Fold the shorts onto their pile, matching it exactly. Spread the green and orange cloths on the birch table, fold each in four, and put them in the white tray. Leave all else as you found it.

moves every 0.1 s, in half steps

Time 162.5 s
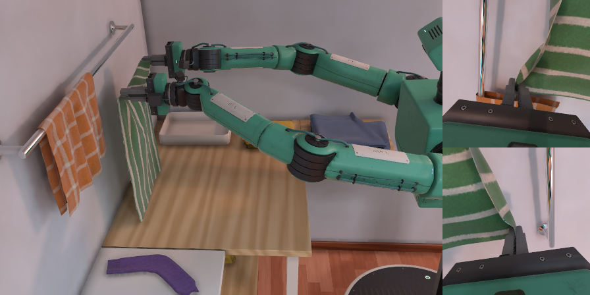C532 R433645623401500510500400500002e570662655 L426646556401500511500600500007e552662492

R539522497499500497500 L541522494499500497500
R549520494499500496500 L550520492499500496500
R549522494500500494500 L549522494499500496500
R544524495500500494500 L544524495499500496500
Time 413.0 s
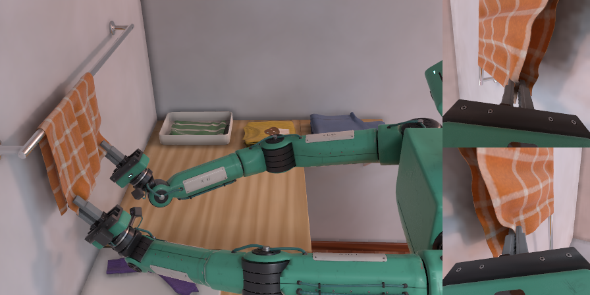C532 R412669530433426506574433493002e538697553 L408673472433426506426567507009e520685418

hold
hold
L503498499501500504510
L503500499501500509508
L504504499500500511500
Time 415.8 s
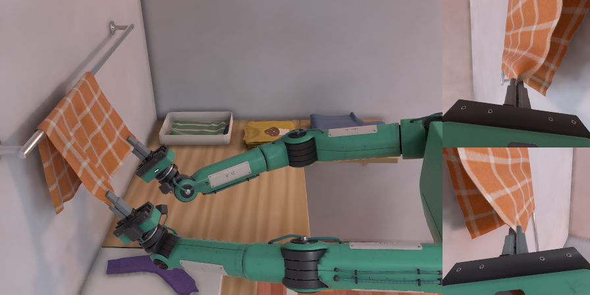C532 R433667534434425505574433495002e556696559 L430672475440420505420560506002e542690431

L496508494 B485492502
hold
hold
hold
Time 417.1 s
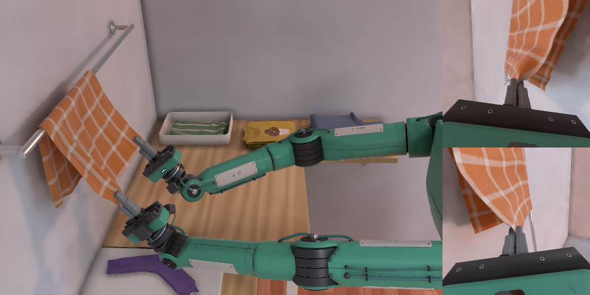C532 R435669534433426505574433495002e560697559 L432673476440420505420560506002e546690432

R514486497499500496500 L515484495500500494500
R525472494500500489500 L524468492498500487500
R532462493498502487500 L532454488499502485500
R538458490499502485500 L535450491498502482500
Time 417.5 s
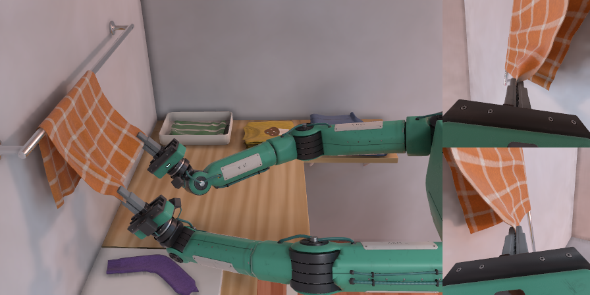C532 R438664533429430506570428495002e562696569 L436668475434425505426566506002e544679418

R539454491498500482500 L536444490497502478500
R543450492499500480500 L538438488497502473500e509424422
R546448489499500478500 L543438488497502473500e515426431
R549446488499500478500 L545438489497502473500e518432438
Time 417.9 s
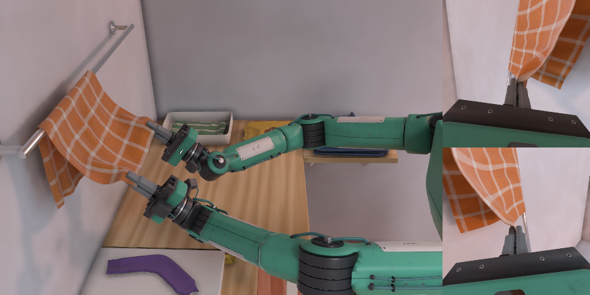C532 R447655531419441507558419495002e567694581 L443657472421439507439579505002e546663400

R548446490499502480500e513466535 L542440490499502474500e522438446
R549452488499502480500 L546446489498502476500
R554458486499500478500 L555454488497500478500
R560462486497500478500 L560460486497500478500
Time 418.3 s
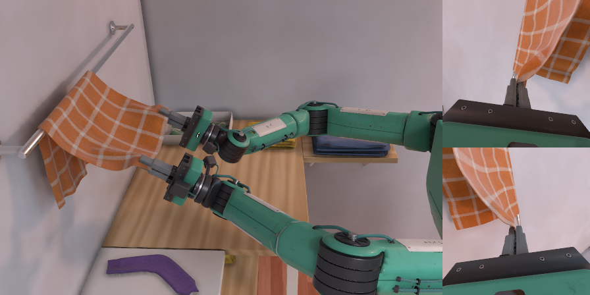C532 R457645529411454508546411495002e571687589 L453646470412454509454589504002e551650388

R562460487497500480500 L562462487499500478500e528454457
R563462485497500480500 L563462485499500480500e531452462
R562462487499500478500e512454519 L562462487497500480500e517472483
R560464486499500478500e512452515 L562462487497500480500e533458467
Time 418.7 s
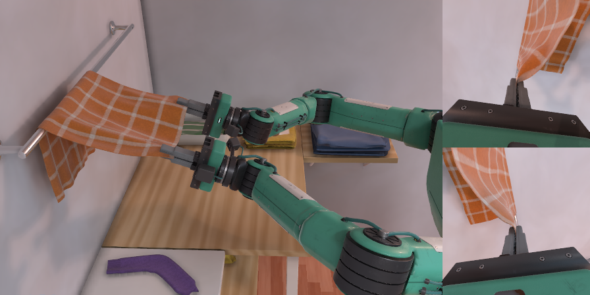C532 R471638526406468509532405497002e574678594 L466639467406468509468595503002e558641379

R560464486497500478500e509454512 L562464487499502478500e536450471
R563462485497500480500e508458507 L563462485499500478500e538454471
R562462487499500480500 L562464487497500480500e535460474
R562472488498500482500 L564474489498500482500e532466477
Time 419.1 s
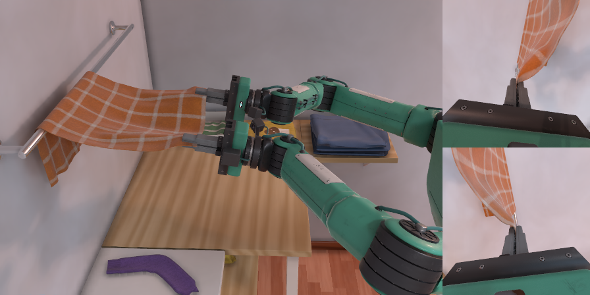C532 R483630523402483509517402498002e576669597 L479631465402483510483599502002e566631372

R563484491497500484500 L564484489499500485500e526476480
R565496492498500487500 L563494491498500487500e523482483
R565496492500500489500 L564496494498500489500e523482485
R565494492500500489500 L565496492500500489500e523482485
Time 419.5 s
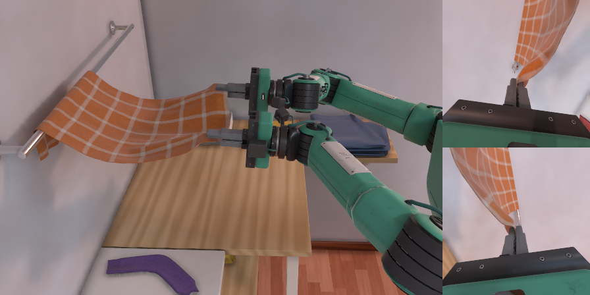C532 R497628521401493509507400499002e578664599 L492629463401493510493600501002e572626368

R565496492498500487500 L565496492500500489500
R565496492498500487500 L565496492498500489500
R565494492500500489500 L565496492498498489500
R564496494500502489500 L565498492498500489500
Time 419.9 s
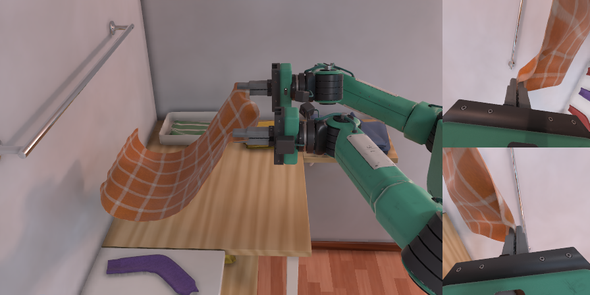C532 R510628520400501509499400500002e580660600 L505629461400501510501600500002e577623364

R564496494498502489500 L564496494500500489500e525482490
R547496494499500491500 L547496494499500491500
hold
hold
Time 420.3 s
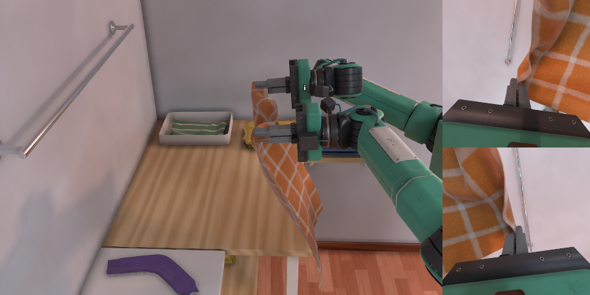C532 R519627519401507510493400500002e580657599 L515628460401507510507600499002e581620362

hold
hold
hold
R507496498
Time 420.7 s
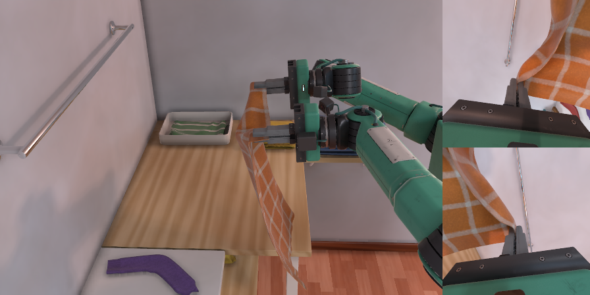C532 R519628519401507510493400500002e580657599 L514628460401507510507600499002e581620362

L504498499
L504498499
hold
hold
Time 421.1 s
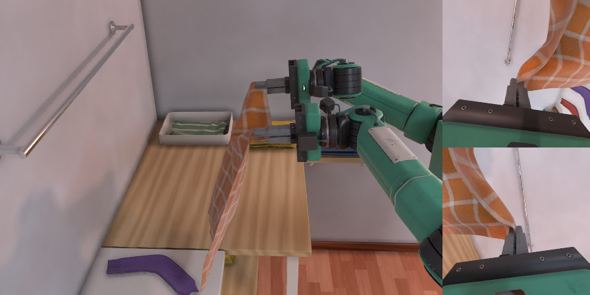C532 R519627519401507510493400500002e580657599 L514628460401507510507600499002e581620362

hold
hold
hold
hold
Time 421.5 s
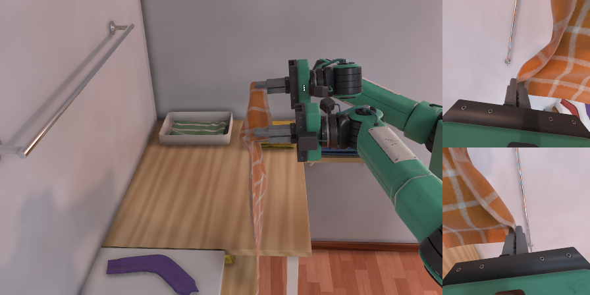C532 R519627519401507510493400500002e580657599 L515628460401507510507600499002e581620362

hold
hold
hold
hold
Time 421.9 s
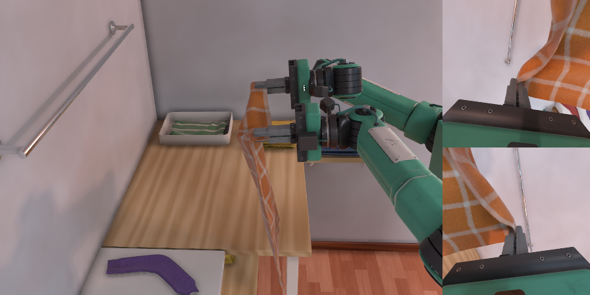C532 R519627519401507510493400500002e580657599 L515628460401507510507600499002e581620362

hold
hold
hold
hold
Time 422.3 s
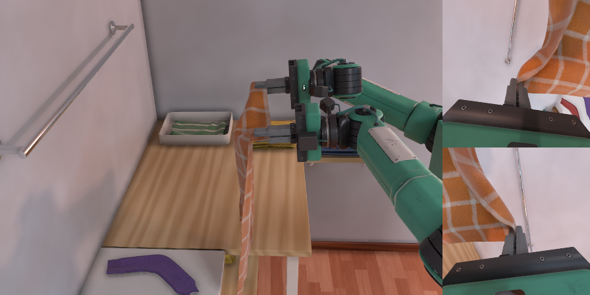C532 R519627519401507510493400500002e580657599 L514628460401507510507600499002e581620362

hold
hold
hold
hold
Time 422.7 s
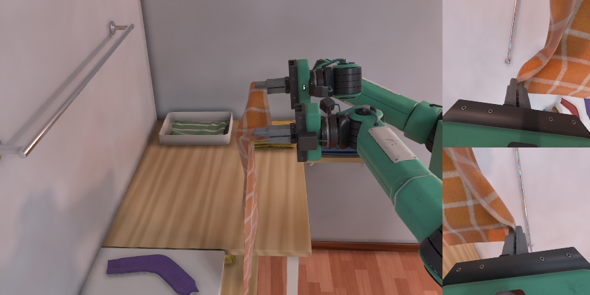C532 R519627519401507510493400500002e580657599 L514628460401507510507600499002e581620362

hold
hold
hold
hold
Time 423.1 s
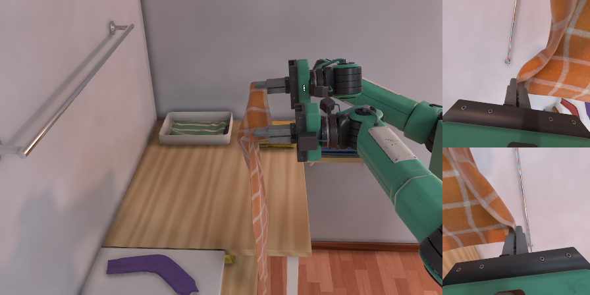C532 R519627519401507510493400500002e580657599 L514628460401507510507600499002e581620362

hold
hold
hold
hold
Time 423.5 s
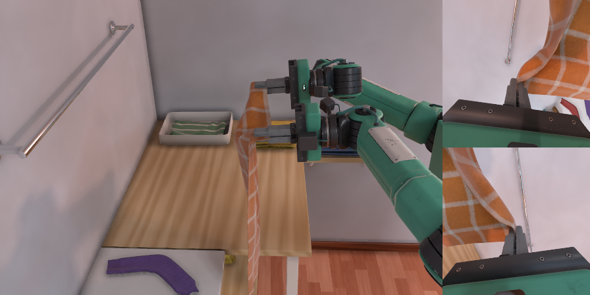C532 R519627519401507510493400500002e580657599 L514628460401507510507600499002e581620362

hold
hold
hold
hold
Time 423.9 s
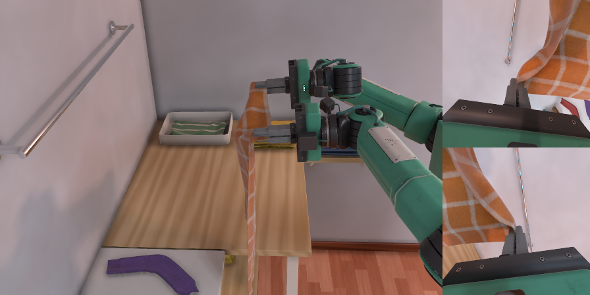C532 R519627519401507510493400500002e580657599 L514628460401507510507600499002e581620362

hold
hold
hold
hold
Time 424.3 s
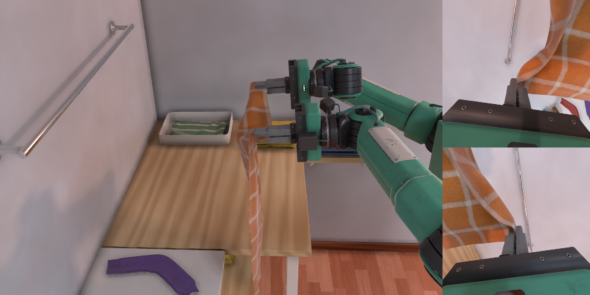C532 R519627519401507510493400500002e580657599 L514628460401507510507600499002e581620362

hold
hold
hold
hold
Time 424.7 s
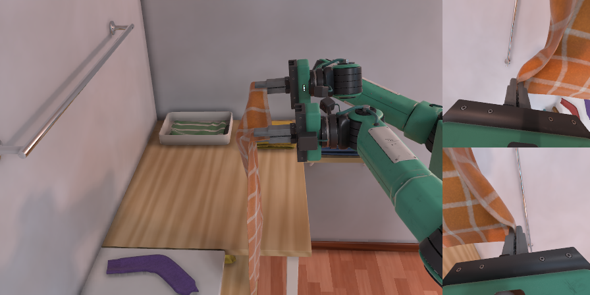C532 R519627519401507510493400500002e580657599 L514628460401507510507600499002e581620362

hold
hold
hold
hold
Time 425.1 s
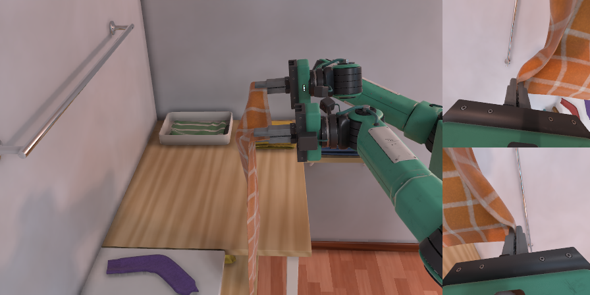C532 R519627519401507510493400500002e580657599 L514628460401507510507600499002e581620362

hold
hold
hold
hold
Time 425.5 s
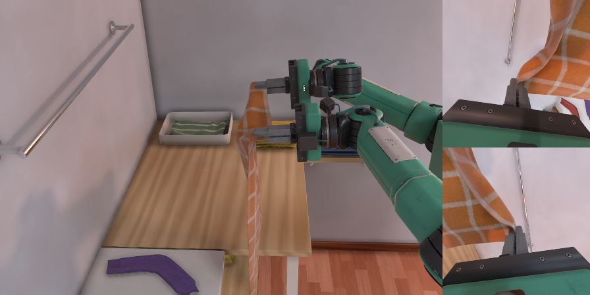C532 R519627519401507510493400500002e580657599 L514628460401507510507600499002e581620362

hold
hold
B499494500
B499484500
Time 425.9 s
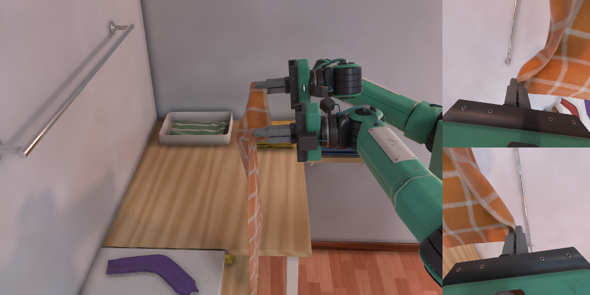C532 R519627519401507510493400500002e580657600 L514628460401507510507600499002e582620363

B498473500
B497463499
B496453499
B496445499
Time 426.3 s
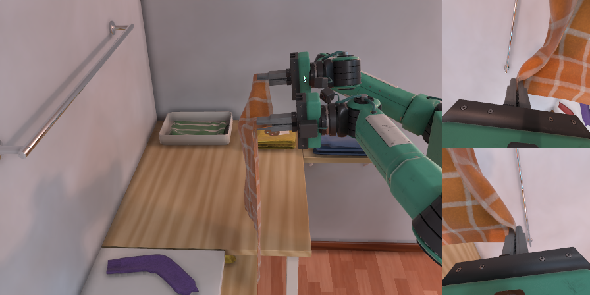C532 R522627534401507510493400500002e583657615 L517628476401507510507600499002e584620378

B495438499
B494435499
B494432499
B495432499
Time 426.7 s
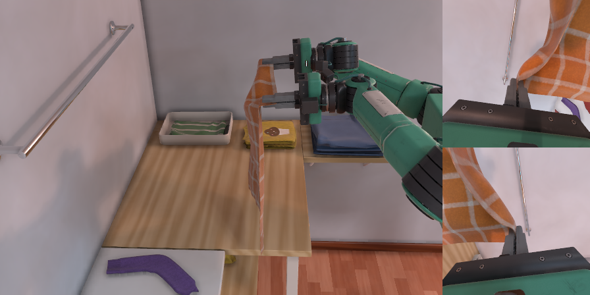C532 R527627561401507510493400500002e588657642 L522628503401507510507600499002e589620405

B495434499
B495437499
B495443499
B496451499
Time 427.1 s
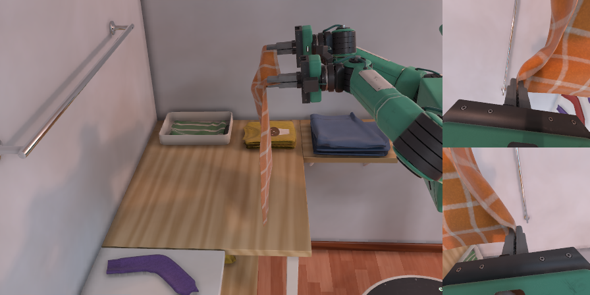C532 R532627589401507510493400501002e593657668 L527628530401507511507600499002e593620431

B496459499
B497469500
B498480500
hold
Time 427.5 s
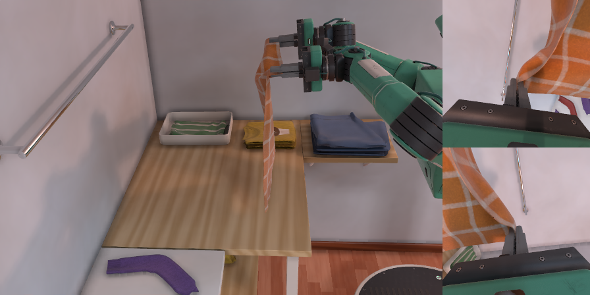C532 R535627603401507510493400501002e596657681 L530628544401507511507600499002e596620445

hold
hold
hold
hold
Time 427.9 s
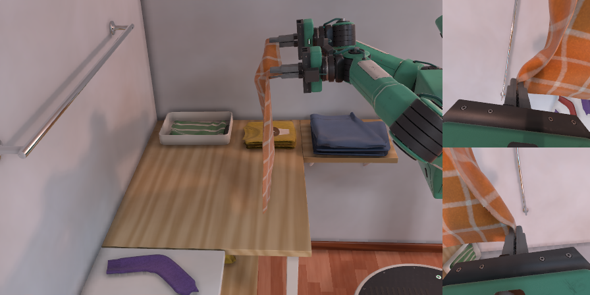C532 R535627601401507510493400500002e596657682 L530628543401507511507600499002e596620445

hold
hold
hold
hold
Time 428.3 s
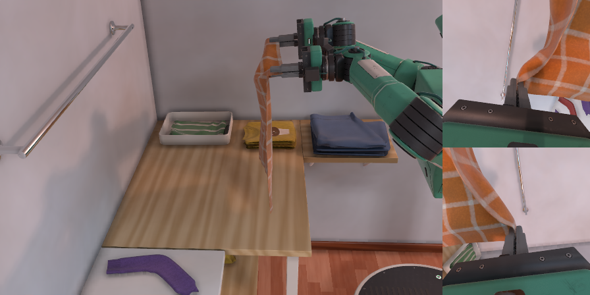C532 R535627602401507510493400500002e597657682 L530628544401507511507600499002e596620445

hold
hold
hold
hold
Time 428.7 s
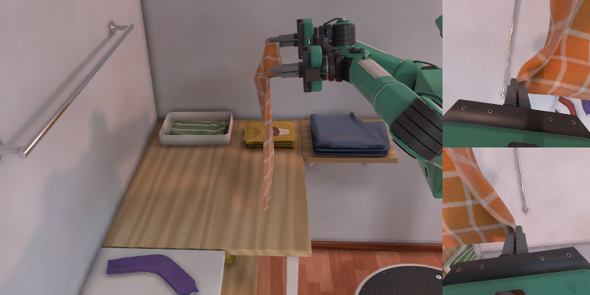C532 R535627602401507510493400500002e596657682 L530628544401507511507600499002e596620445

hold
hold
hold
hold
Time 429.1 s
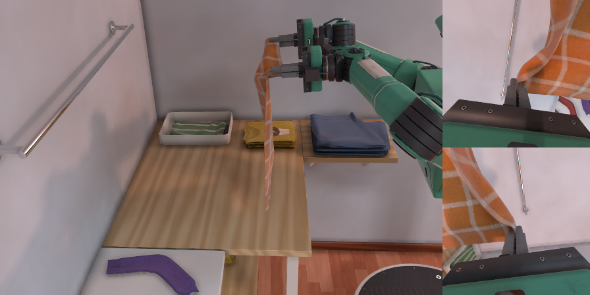C532 R535627602401507510493400500002e596657682 L530628543401507511507600499002e596620445

hold
hold
hold
hold
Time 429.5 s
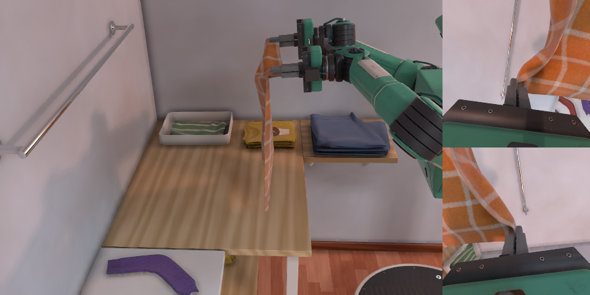C532 R535627602401507510493400500002e596657682 L530628543401507511507600499002e596620445

hold
hold
hold
hold
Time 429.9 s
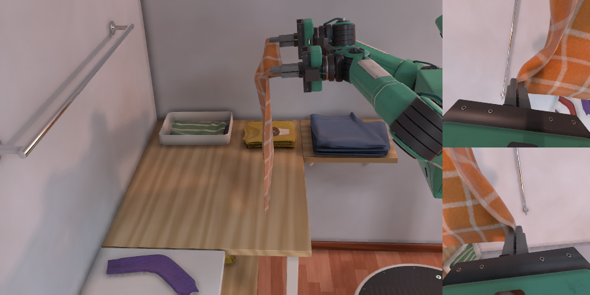C532 R535627602401507510493400500002e596657682 L530628543401507511507600499002e596620445

hold
hold
hold
hold
hold
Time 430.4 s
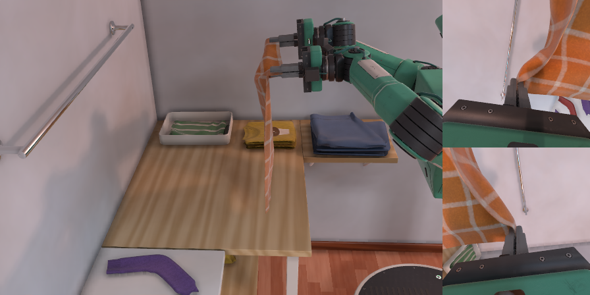C532 R535627602401507510493400500002e596657682 L530628543401507511507600499002e596620445

hold
hold
hold
hold
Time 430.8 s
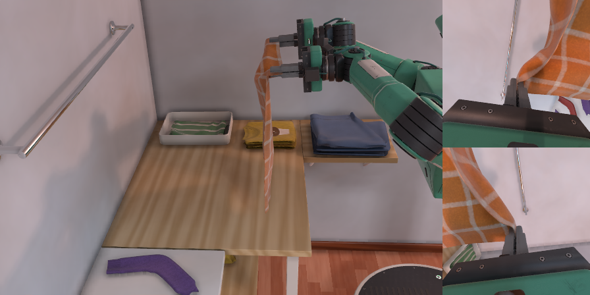C532 R535627602401507510493400500002e596657682 L530628543401507511507600499002e596620445

hold
hold
R471502502 L470502500
R438504505 L437504498
R418508509 L417508500
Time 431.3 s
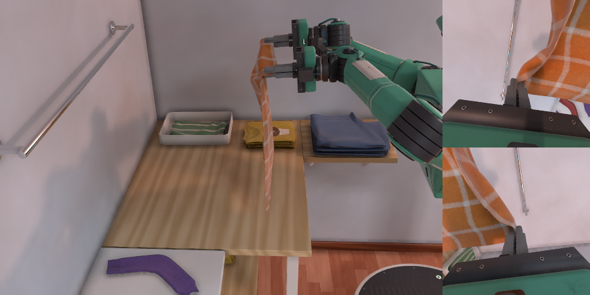C532 R529628603401507511493400500002e595659681 L523629543401507511507600499002e593622446

R419508507 L420508498e478516513
R425504507 L426506499
R428504506499498502500 L428502499502498501500
R425506507e488512487 L426504499
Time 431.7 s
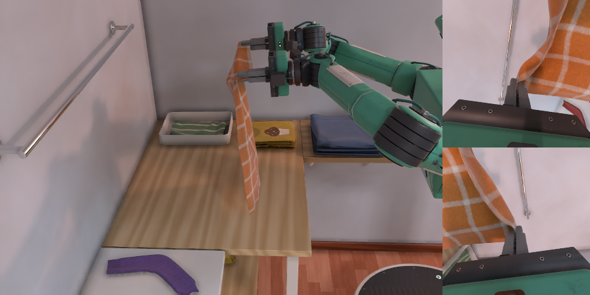C532 R511630604401507510493400500002e593662679 L506631543401507510507600499002e589625448

R423506508 L423506500
R425506507 L424506498e475516523
R426506505 L426504499e476514525
R433504503 L432504499e476514525
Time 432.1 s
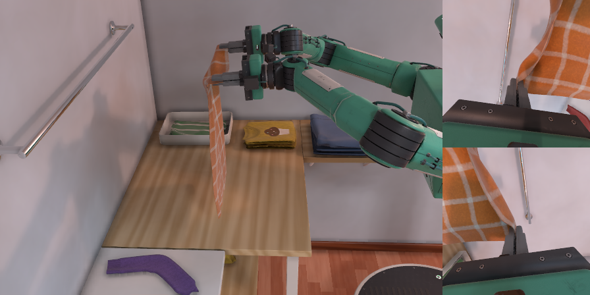C532 R494632606401507510493400500002e590664675 L489632543401507509507600500002e584628453

R437502503 L436504500
R442502502 L441502500
R442504502 L443502498
R442504502 L441504498
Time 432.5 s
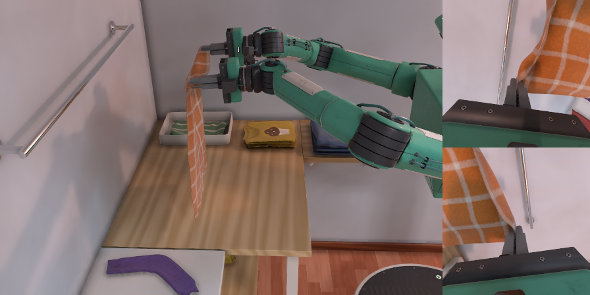C532 R480633606401507510493400500002e586665669 L475634543401507510507600500002e579632457

R442504502 L441504500e479512535
R442504502 L441504500
R442504502 L442502500
R442504502 L441502500
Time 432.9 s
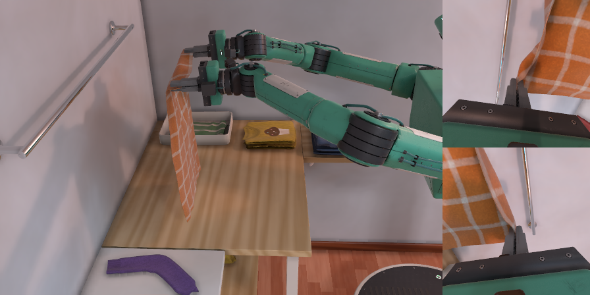C532 R467634607401507510493400500002e582665662 L462635543401507510507600500002e575634463

R442504502e482496457 L441502500
R442504502e484492456 L441504500
R444502503 L445504499
R454500503 L455502501
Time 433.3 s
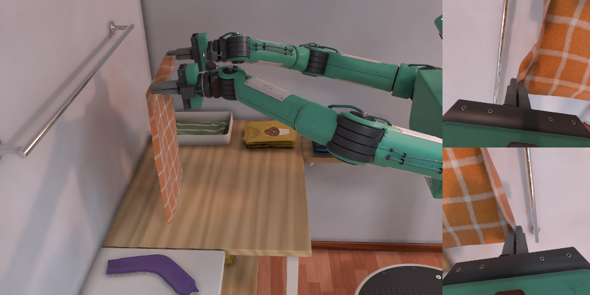C532 R454635607401507510493400500002e579664654 L449636542401507510507600500002e571638471

R467500503 L466500500
R476498502 L473498503
R478498503 L475500504
R476498502 L475500506
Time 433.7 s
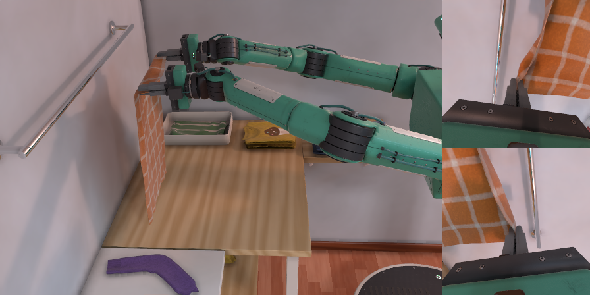C532 R447636608401507510493400500002e577663647 L441637543401507510507600500002e568640477

R473500503 L473500503e489508541
R473500503 L473500503
R475500504 L474500501
R475502504 L475502504
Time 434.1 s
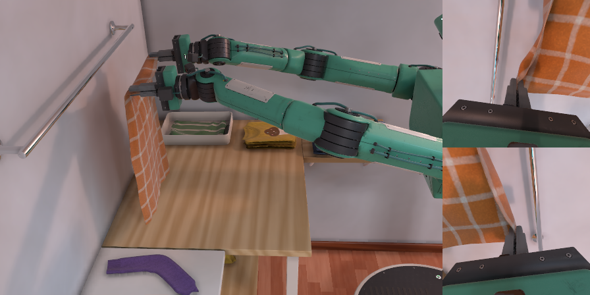C532 R440636609401507510493400500002e575662640 L435637544401507510507600500002e566642484

R476502502 L476500502
R487500502 L487498502
hold
hold
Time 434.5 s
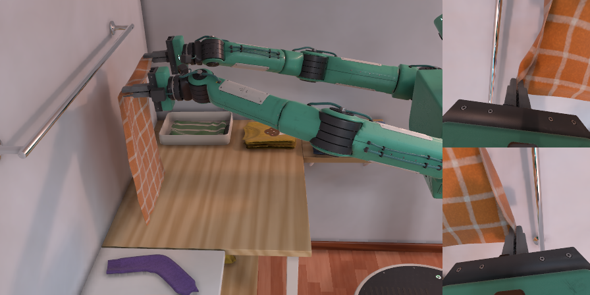C532 R436637609401506510494400500002e575661635 L431638544401507510507600500002e565644489

hold
hold
hold
R502500501 L502500501
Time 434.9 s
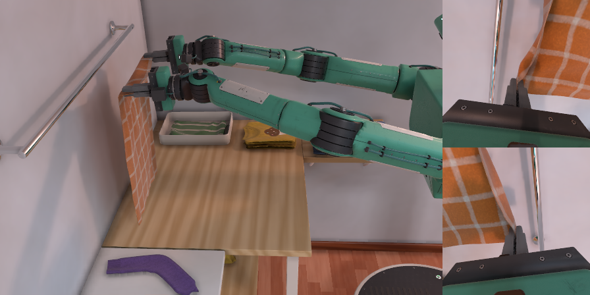C532 R436636609401506510494400500002e575661635 L431638544401507510507600500002e565644489

L502500501
R504500501
hold
L504498499
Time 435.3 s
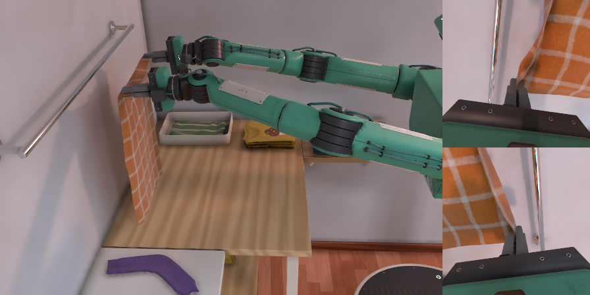C532 R436637609401506510494400500002e575661634 L430638544401507510507600500002e565644489

hold
hold
hold
hold
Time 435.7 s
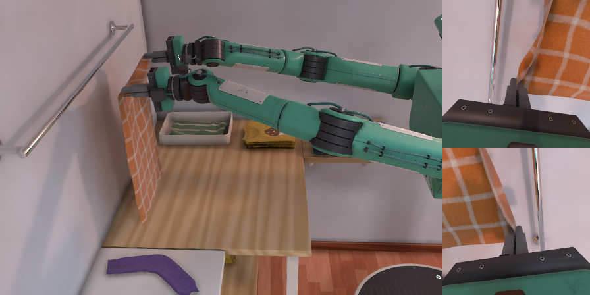C532 R436637609401506510494400500002e575661634 L430638544401507510507600500002e565644489

hold
hold
hold
hold
